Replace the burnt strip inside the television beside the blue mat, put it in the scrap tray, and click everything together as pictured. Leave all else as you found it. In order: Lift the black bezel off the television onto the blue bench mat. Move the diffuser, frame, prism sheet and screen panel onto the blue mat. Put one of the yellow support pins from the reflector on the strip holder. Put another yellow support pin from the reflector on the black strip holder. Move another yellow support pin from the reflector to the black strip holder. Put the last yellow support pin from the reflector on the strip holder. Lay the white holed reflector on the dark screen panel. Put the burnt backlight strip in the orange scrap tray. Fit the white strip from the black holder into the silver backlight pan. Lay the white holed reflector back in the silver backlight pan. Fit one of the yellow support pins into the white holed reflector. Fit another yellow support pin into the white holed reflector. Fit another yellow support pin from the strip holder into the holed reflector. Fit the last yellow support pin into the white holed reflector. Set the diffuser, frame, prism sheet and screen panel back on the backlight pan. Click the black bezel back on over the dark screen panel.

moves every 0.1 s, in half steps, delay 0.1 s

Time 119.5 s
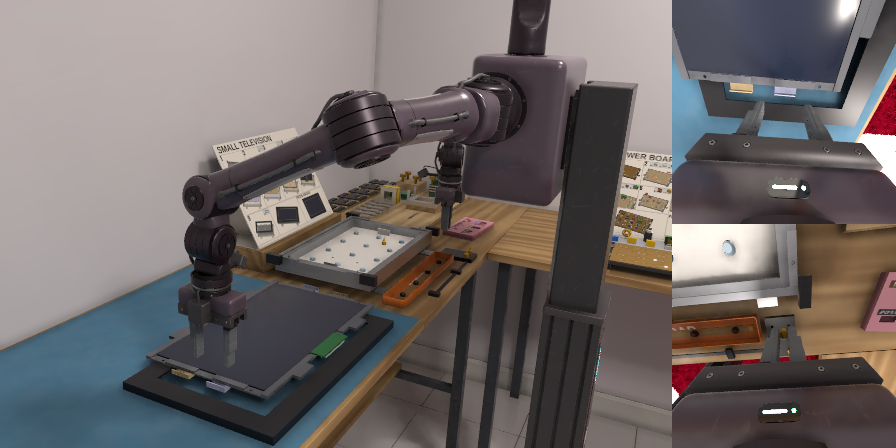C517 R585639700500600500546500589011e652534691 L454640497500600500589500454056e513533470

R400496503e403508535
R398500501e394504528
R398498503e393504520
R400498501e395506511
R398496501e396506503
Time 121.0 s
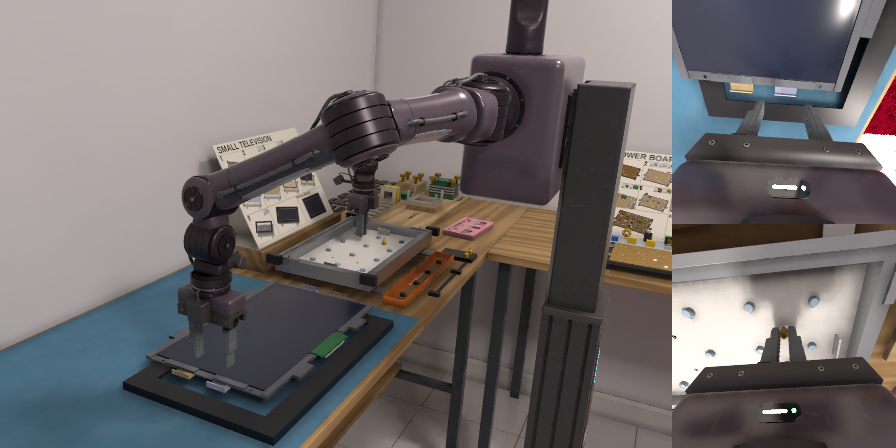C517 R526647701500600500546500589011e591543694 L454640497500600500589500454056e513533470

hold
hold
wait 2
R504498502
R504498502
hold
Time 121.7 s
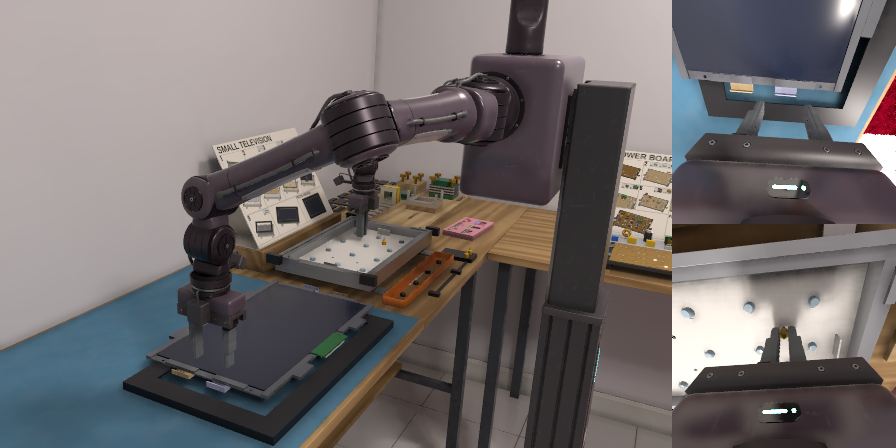C517 R526647701500600500546500589011e591543694 L454640497500600500589500454056e513533470

hold
R504502500
R504506498
R504508500
R502508500
R504506500
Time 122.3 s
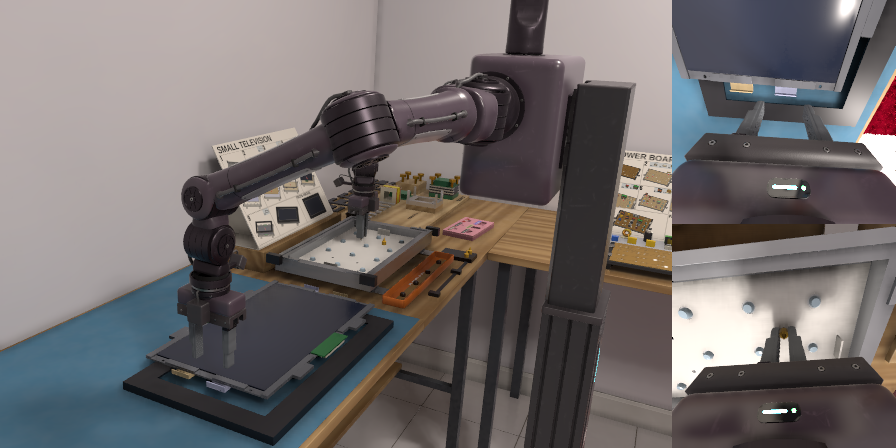C517 R526649701500600500546500589011e591544693 L454640497500600500589500454056e513533470

R504506500
R504508500
R504514500
R504516500
R504516500
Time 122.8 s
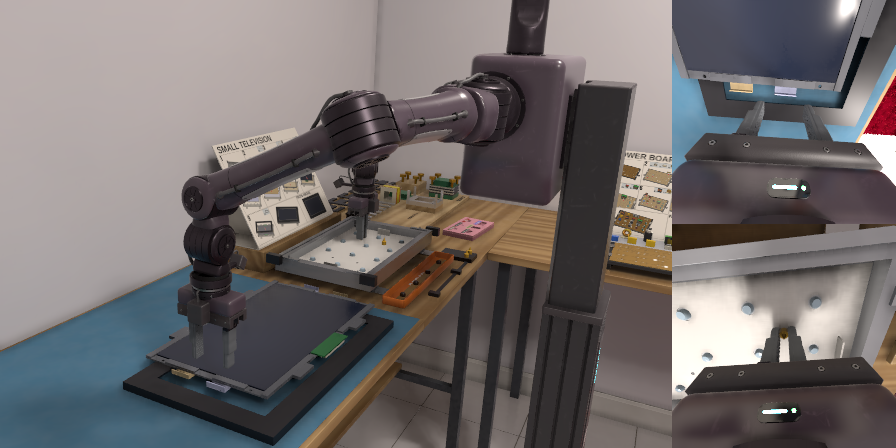C517 R526650701500600501546500589011e590544693 L454640496500600500589500454056e513533470

hold
hold
R504504500
R504498500
hold
R504496500
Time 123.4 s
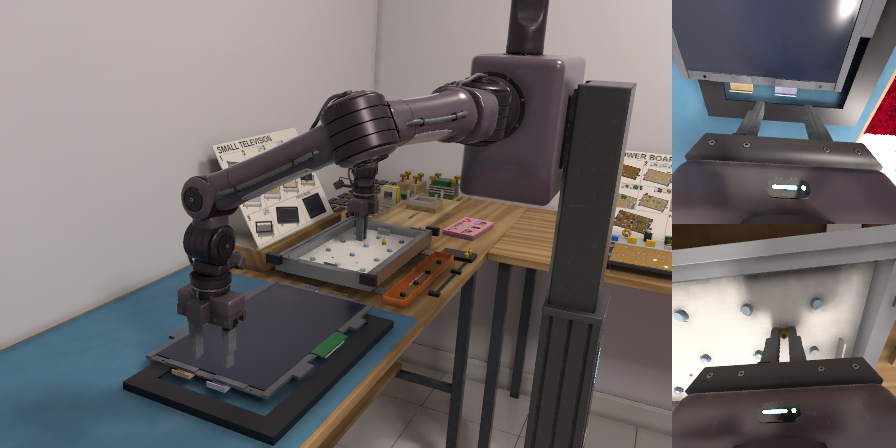C517 R526651701500600500546500589011e590545693 L454640497500600500589500454056e513533470

hold
hold
R504496500500500500510
R504496500500500500509
hold
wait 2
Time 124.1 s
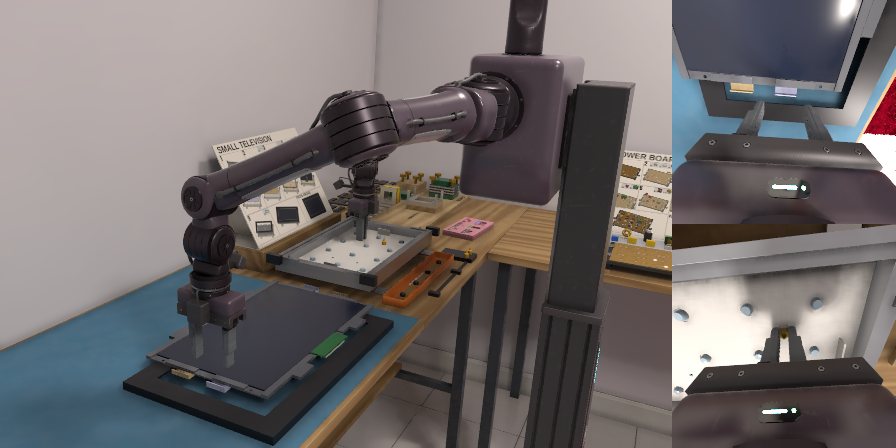C517 R526650701500600500546500589017e591545693 L454640497500600500589500454056e513533470

hold
R504484500
R506456499
R520442498
R543446491e542470518
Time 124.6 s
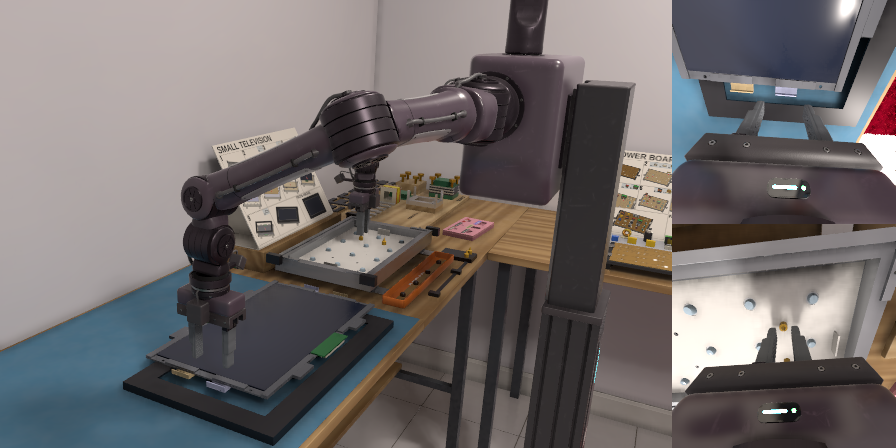C517 R526644701500600500546500589020e592543694 L454640497500600500589500454056e513533470

R569464486e562478519
R591482482e580488517
R600496479e586492511
R602500479
R604502479
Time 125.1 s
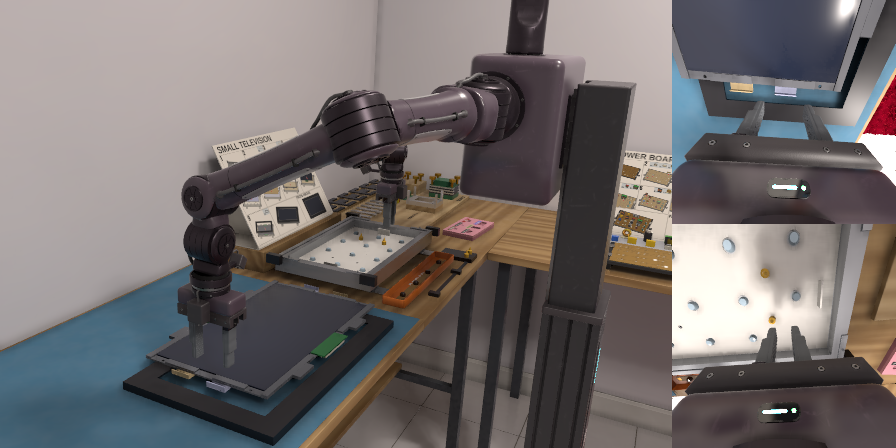C517 R548637697500600501546500589020e613537699 L454640497500600500589500454056e513533470

R606502478
R604500477
R602500477
R604500479
R604500479e594494462
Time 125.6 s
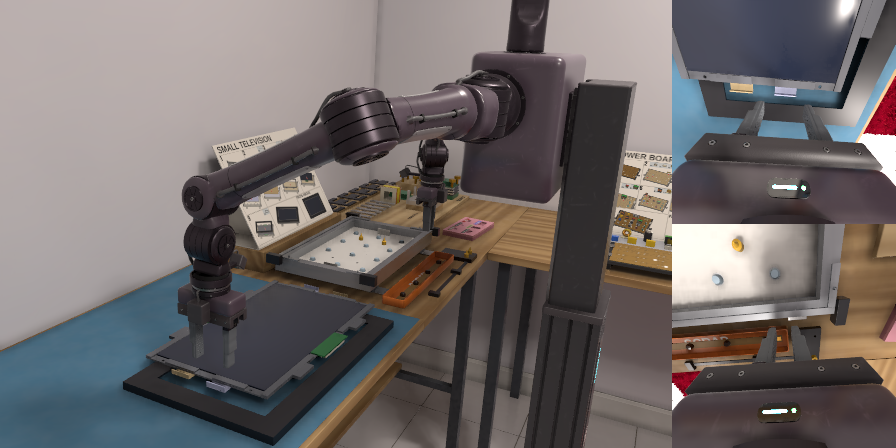C517 R576638691500600501546500589020e639535696 L454640497500600500589500454056e513532471

R602502479e592496454
R596506479e585492451
R577524484e554490462
R549554489e513498491
R524570495
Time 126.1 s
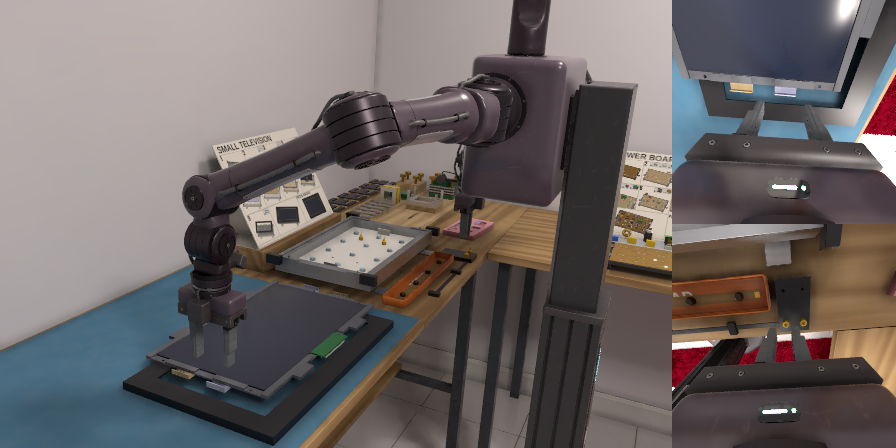C517 R600642686500600501546500589020e663533684 L454640497500600500589500454056e513534470

R508566499
R502548500
R504526500
R504510498
hold
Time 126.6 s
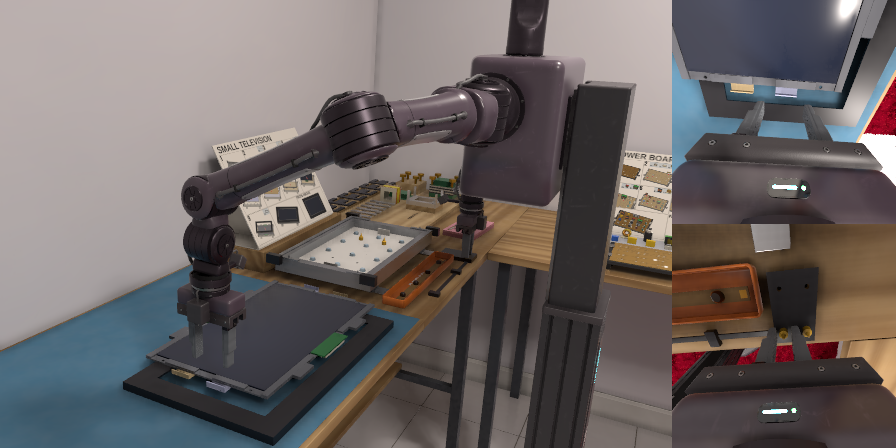C517 R602655685500600500546500589020e657534688 L454640497500600500589500454056e513534470

hold
hold
hold
hold
hold
R500500500
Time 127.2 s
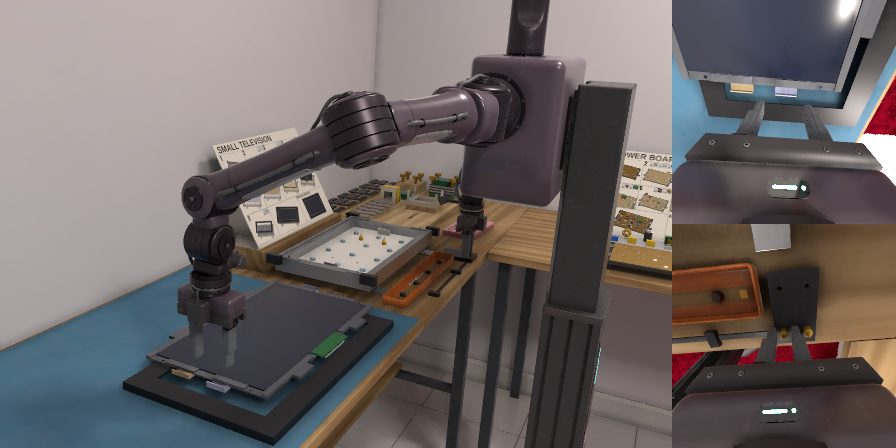C517 R602655685500600500546500589020e657534688 L454640497500600500589500454056e513534470

hold
hold
hold
R502500500500500500480
hold
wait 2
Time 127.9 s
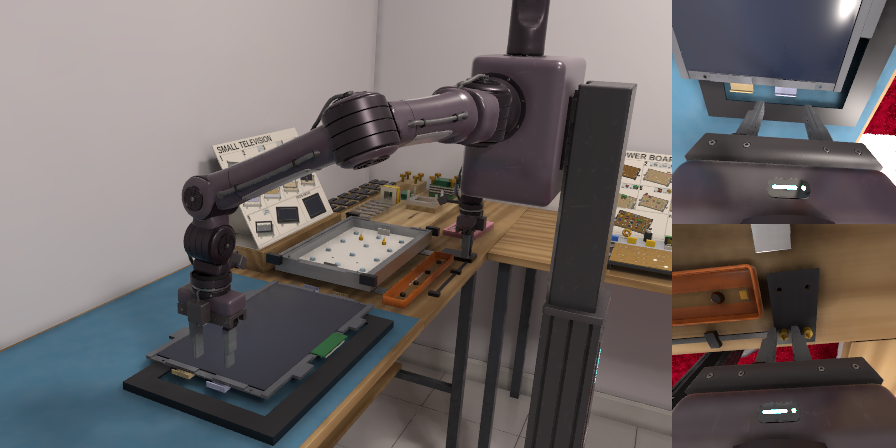C517 R601655685500600500546500589020e656534689 L454640497500600500589500454056e513534470

hold
hold
R502486500
R502464500
R498442496
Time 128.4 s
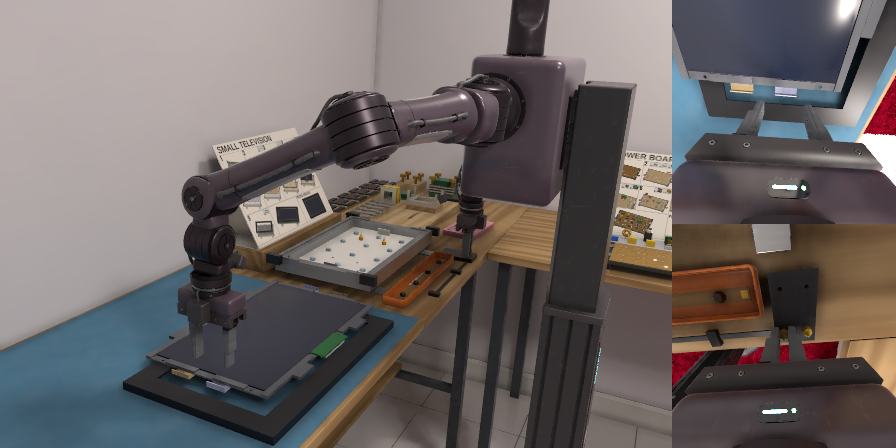C517 R601653685500600500546500589011e657534688 L454640497500600500589500454056e513534470

R491428493
R472434487
R449456479
R429476472
R414492467
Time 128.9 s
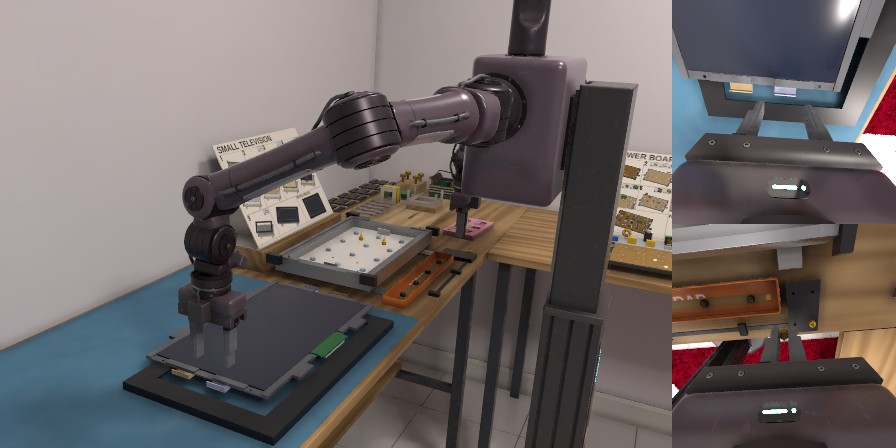C517 R593638682500600500546500589011e660533686 L454640497500600500589500454056e513534470

R410498464
R407498462e388512542
R409498460e383504533
R409498462e386506522
R409500462e386512510
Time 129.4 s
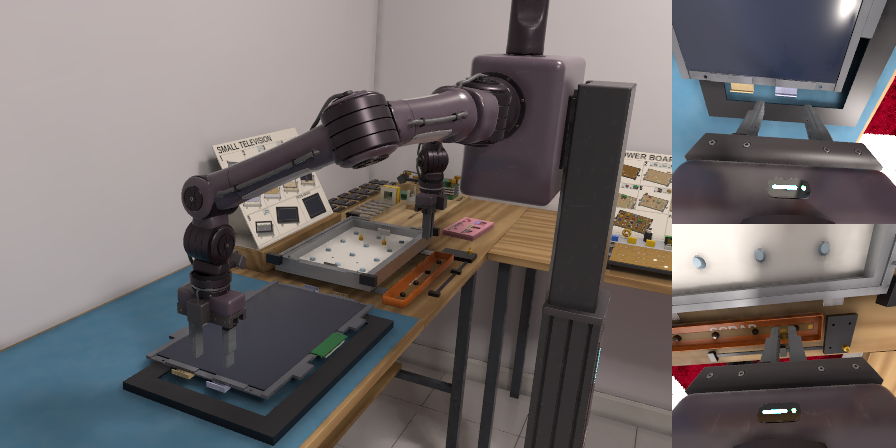C517 R568638671500600500546499589011e632536698 L454640497500600500589500454056e513533470

R409500462e390510502
R407498462e390510492
R408498464e394508483
R409500462e399508477
R407498462e404508470
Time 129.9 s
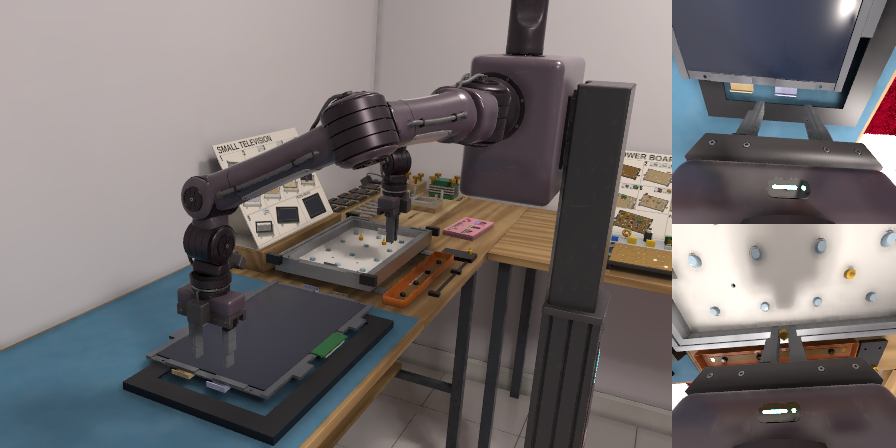C517 R542638661501600500546499589011e602539697 L454640497500600500589500454056e513534470

R414504465e410510464
R424514470
R447528478
R477540490
R496538498
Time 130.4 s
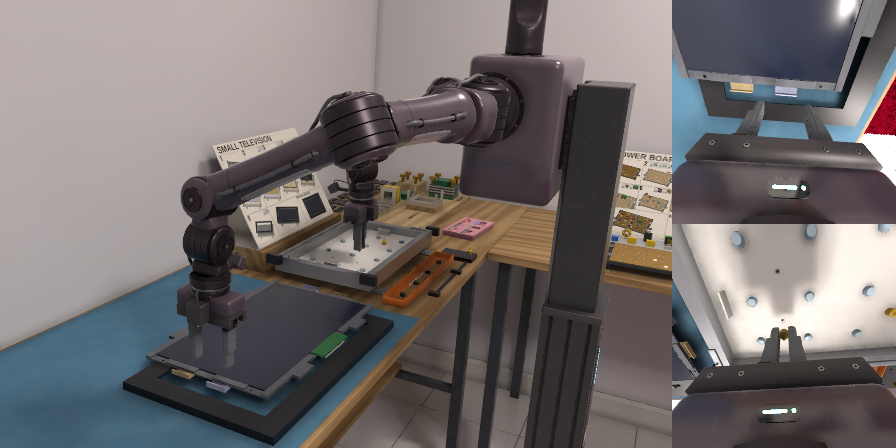C517 R522642652501600500546499589011e580542688 L454640496500600500589500454056e513533470

R504524502
R504510502
hold
hold
hold
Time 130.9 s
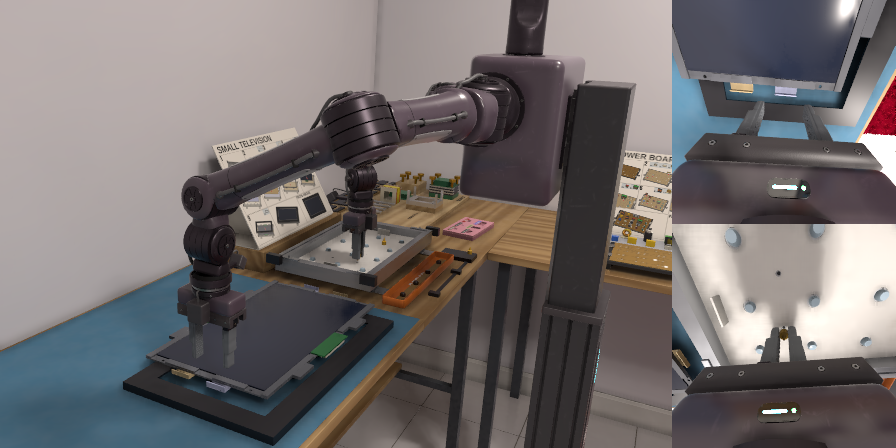C517 R521647653500600500546500589011e579546687 L454640497500600500589500454056e513533470

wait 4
R504498502
hold
hold
hold
R502506500
R500512500
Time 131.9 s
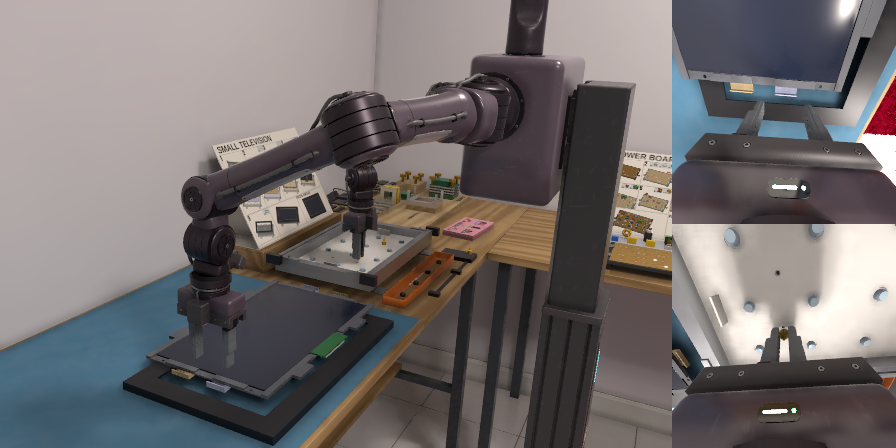C517 R522647653500600500546500589011e579546687 L454640497500600500589500454056e513533470

R500510502
R500506502
R502506502
R502506502
R502510502
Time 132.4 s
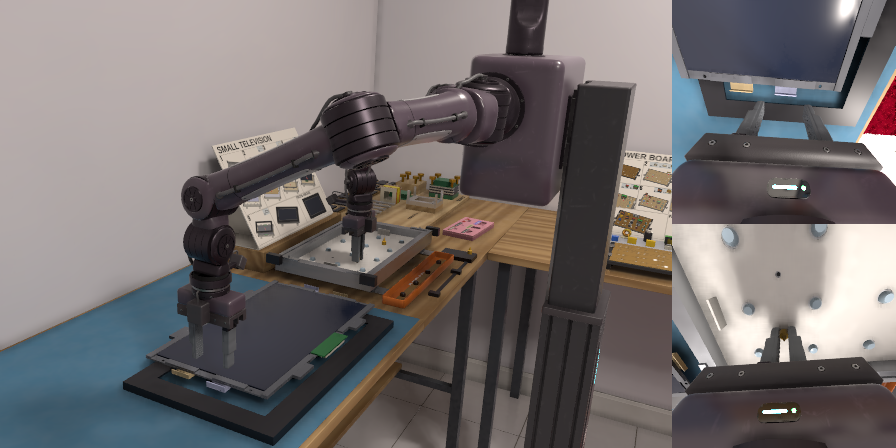C517 R521649653500600500546500589011e578547687 L454640496500600500589500454056e513533470

R502514502
R502516502
R502516502
hold
hold
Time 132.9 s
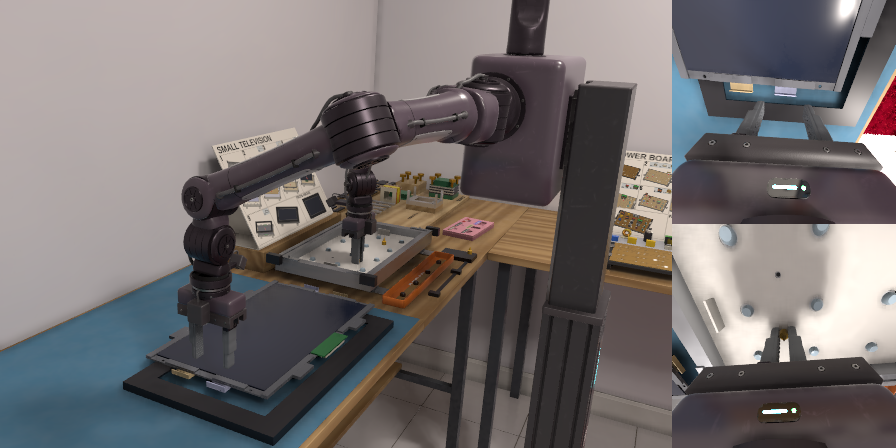C517 R521651653500600500546500589011e578548686 L454640497500600500589500454056e513533470

R504504502
R504500502
R504498502
hold
hold
R504498500500500500510
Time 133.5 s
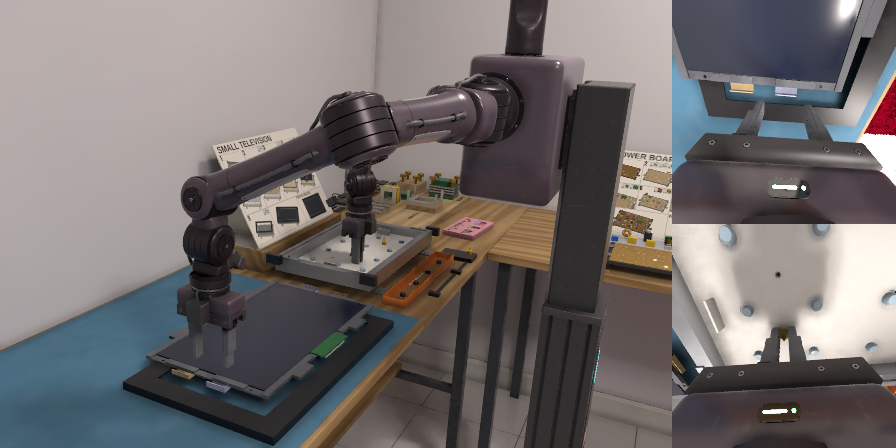C517 R521651653500600500546500589011e578548686 L454640497500600500589500454056e513534470

R504498500500500500509
hold
hold
hold
R502498502
R502482502
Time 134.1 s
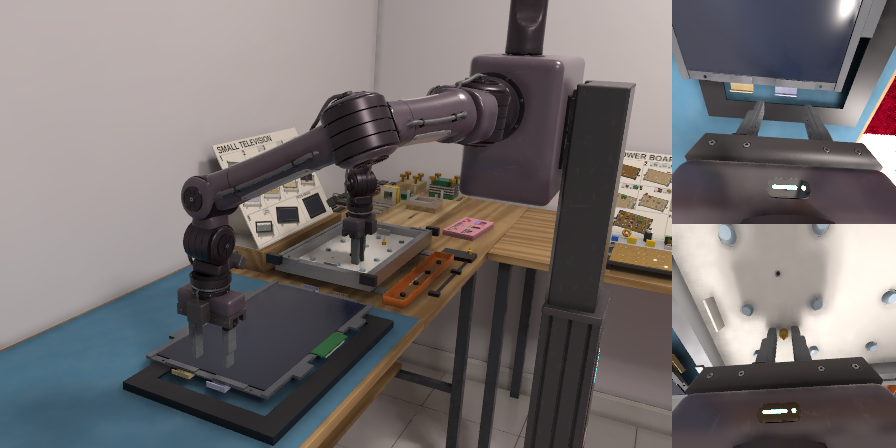C517 R521651653500600500546500589020e578548686 L454640497500600500589500454056e513533470

R504452504e503472508
R519438508
R544446519
R568466531
R585484541
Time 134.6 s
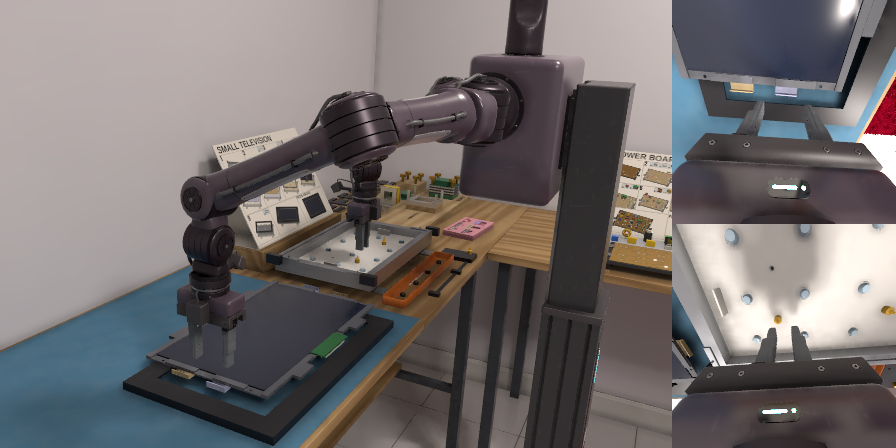C517 R526640655500600500546500589020e584541691 L454640496500600500589500454056e513533470

R598496546
R600500546
R601502545e598486517
R600500546
R600498546
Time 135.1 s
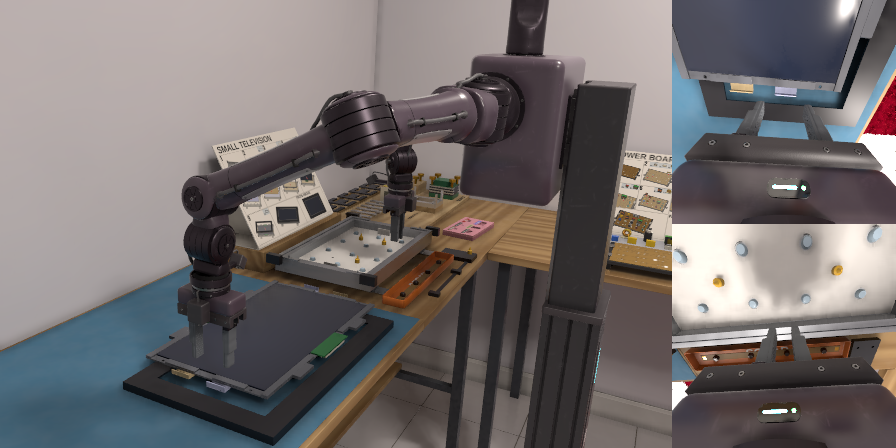C517 R551638667500600500546500589020e610538699 L454640497500600500589500454056e513533470

R600500546
R600502546
R600500546
R600500546
R600500546
